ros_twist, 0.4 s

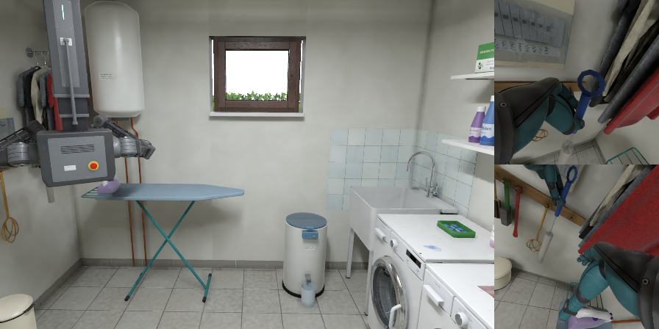R 525 -76 412, 0 3 -100, 71 70 2, 96, tips 15 -12 123, 21 106 124, 4 106 125, -13 107 122. L 567 188 452, 59 -43 -68, -58 -82 1, 11, tips 15 -32 124, 21 -58 125, 4 -58 125, -12 -52 122. Base. Camera -1845 50 763, 84 -49 -21, -50 -86 1

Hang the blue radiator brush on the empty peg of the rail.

right_twist: {linear: {x: 0.000, y: 0.000, z: 0.000}, angular: {x: 0.00, y: 0.00, z: 0.00}}
right_gripper: {position: 0.096}
right_thumb: {thumb_x: 0.000, thumb_y: 0.000, thumb_z: 0.000}
right_index: {index_x: 0.000, index_y: 0.000, index_z: 0.000}
right_middle: {middle_x: 0.000, middle_y: 0.000, middle_z: 0.000}
right_ring: {ring_x: 0.000, ring_y: 0.000, ring_z: 0.000}
left_twist: {linear: {x: 0.096, y: 0.032, z: -0.152}, angular: {x: 0.02, y: 0.01, z: 0.64}}
left_gripper: {position: 0.000}
left_thumb: {thumb_x: 0.000, thumb_y: 0.000, thumb_z: 0.000}
left_index: {index_x: 0.000, index_y: 0.000, index_z: 0.000}
left_middle: {middle_x: 0.000, middle_y: 0.000, middle_z: 0.000}
left_ring: {ring_x: 0.000, ring_y: 0.000, ring_z: 0.000}
cmd_vel: {linear: {x: 0.000, y: 0.000}, angular: {z: 0.000}}
